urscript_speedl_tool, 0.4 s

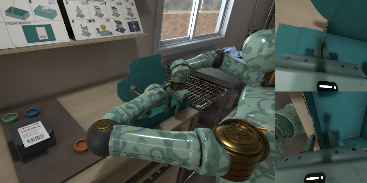R 196 474 716, -1 100 1, -66 -1 75, 44. L 2 492 675, -39 80 46, 75 0 66, 2. Base. Camera 521, 2 47 88, 100 -5 0

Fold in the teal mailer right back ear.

speedl(in_tool([-0.227, -0.011, 0.031, -0.10, 0.63, -0.01]), a=5) # right
rq_move(154) # right
speedl(in_tool([0.000, 0.000, 0.000, 0.00, 0.00, 0.00]), a=5) # left
rq_move(255) # left
set_base([0.000, 0.000, 0.000])
